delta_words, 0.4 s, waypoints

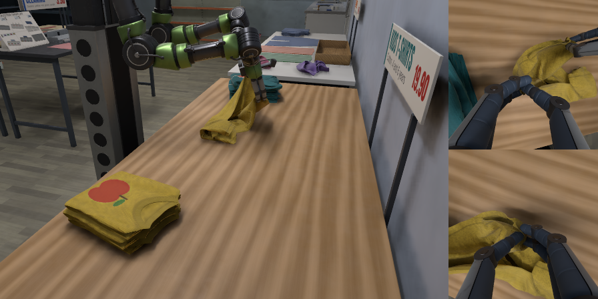R 135 380 1182, 29 95 11, 13 8 -99, 0, tips 0 -8 145, 12 3 147, -12 4 146. L 98 333 1345, 30 91 -29, -45 -14 -89, 0, tips 0 3 144, 12 4 144, -12 -6 146. Base. Camera 504, 0 45 89, 100 0 0

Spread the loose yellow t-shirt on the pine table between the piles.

R left 23 up 16 near 53 tipaway 4 cw 7 tipright 5t500533478i500473484m500475485 L right 9 down 17 near 29 tipnear 4 tipleft 2t500471479i500520486m500525486 B500500500
